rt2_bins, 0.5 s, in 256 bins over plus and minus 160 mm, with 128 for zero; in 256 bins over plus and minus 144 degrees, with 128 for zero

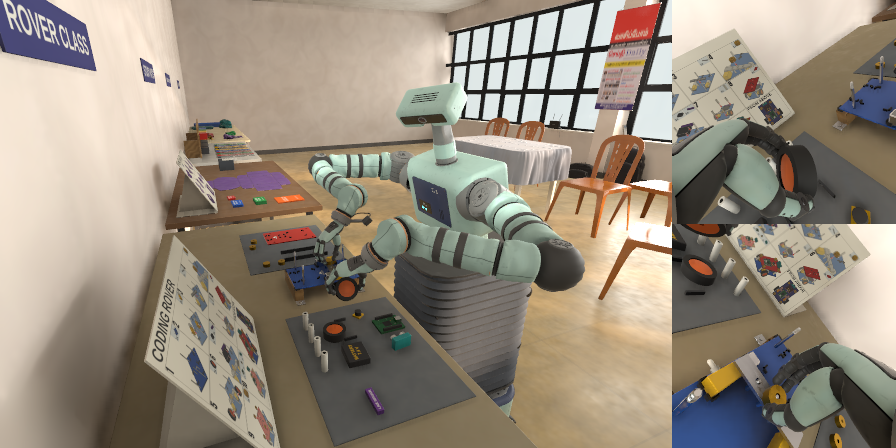R 488 -1 80, -1 -1 -100, 98 21 -1, 22, tips 13 23 104, 20 57 105, 6 58 105. L 522 232 116, -7 -34 -94, -98 20 0, 50, tips 12 -8 104, 20 -70 105, 6 -70 105. Base. Camera 792 922 560, -31 -88 -35, -94 34 -1

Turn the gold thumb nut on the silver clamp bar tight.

0 128 127 128 128 128 181 187 128 127 128 128 127 128 128 127 128 128 127 128 128 128 128 145 128 128 128 128 128 128 128 128 128 128 128 128
